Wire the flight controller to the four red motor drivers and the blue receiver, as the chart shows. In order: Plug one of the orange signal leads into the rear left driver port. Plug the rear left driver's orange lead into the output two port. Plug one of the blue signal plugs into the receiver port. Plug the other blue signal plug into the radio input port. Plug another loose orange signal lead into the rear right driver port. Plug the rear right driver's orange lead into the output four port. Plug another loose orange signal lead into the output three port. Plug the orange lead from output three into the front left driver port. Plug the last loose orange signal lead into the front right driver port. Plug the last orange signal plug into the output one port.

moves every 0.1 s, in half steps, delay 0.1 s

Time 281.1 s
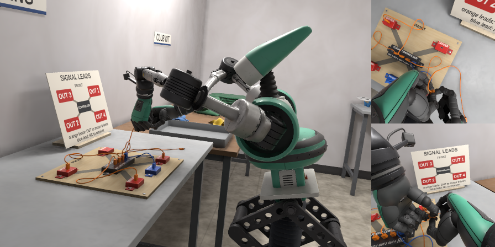C510 R469573607448571452425488565003t518534606i518558608m506545563r490543556l478542551e552516683 L472572609541568560550428548000t517462606i518443608m506456568r490460561l479460555e501524513

Rt500497500i500502500
Rt500497500i500503500 Lm500500497r500499498l500499498
Rt500495501i499507500m500500502r500499501l500499501
Rt499490500i498511500m500499506r500499502
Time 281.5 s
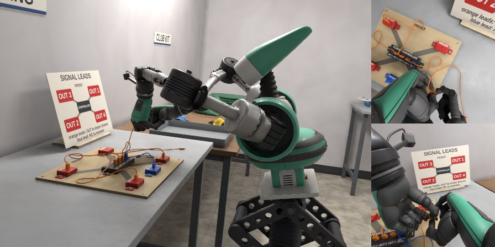C510 R469573607448571452425488565008t518530606i518561608m506545563r490543556l478542551e552516683 L472572609541568560550428548000t517462606i519443608m506456565r490460558l479460552e501524513

Rt497487501i498515500m500498507r500498506l500499504 Lm500499498r499499499l500499499
Rt497485507i498516506m500499507r500499504l501499503
Rt497490506m500500506r500499507l501499506
Ri499506505r500499505 Lr500499499
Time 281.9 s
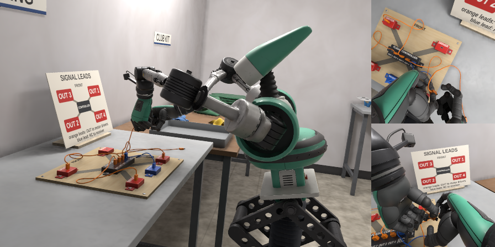C510 R469573607448571452425488565034t515514612i516581613m506543572r490541562l479540555e552516683 L472572609542568560550428548000t517462606i519443608m506455562r490459557l478459551e501524513

Rt500497501r500499504l500499504
Rm500500501l500500502
R502498502t501499501r500500501
R508498506
R516496515
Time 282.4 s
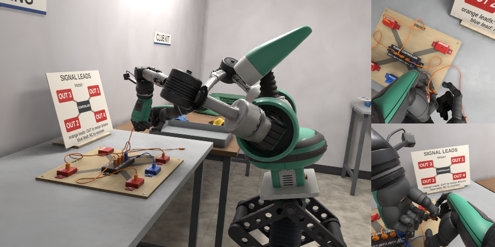C510 R469573607448571452425488565038t515511613i515583614m506543574r490540566l478539559e552516683 L472572609542568560550428548000t517462606i519443608m506455562r490458556l478458551e501524513

R525492527
R535488539e547500535 L500498500
R541488544e556504541 L494500499498504502500
R539488545e558510540 L485502499497510507500
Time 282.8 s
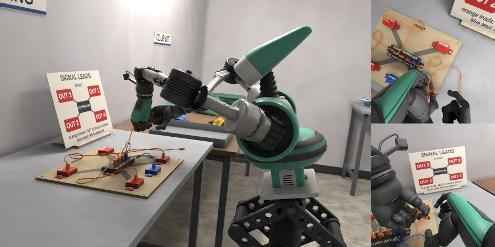C510 R474571613447571452425488565038t515510614i515583614m506543574r490540566l479539559e559516689 L472572609542568560550428548000t517462606i519443608m506455562r490458556l478458551e501524513

R522496536504494501500e545520535 L473504500495516513500
R500500527511488502500e529522528 L461504499492522520500
R475510516517482502500e504524516 L455506500491526523500
R454516506519476504500 L452506498491528523500
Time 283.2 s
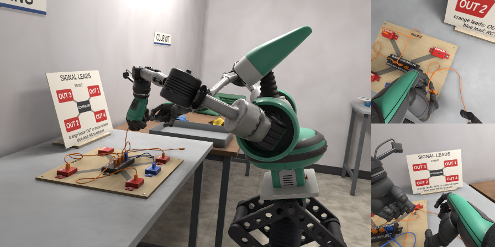C510 R479570620449572453422485561038t515510614i515583614m506543574r490540566l479539559e568520696 L467573608541574553562434544000t517462606i519443608m506455562r490458556l478458551e500524516

R443518501521472503500 L452506498491528525500
R442518499523472503500 L452506498491528525500
R442518497524472505500 L453506500491528525500
R442518497524472505500e464514487 L454506498489528525500e500496518
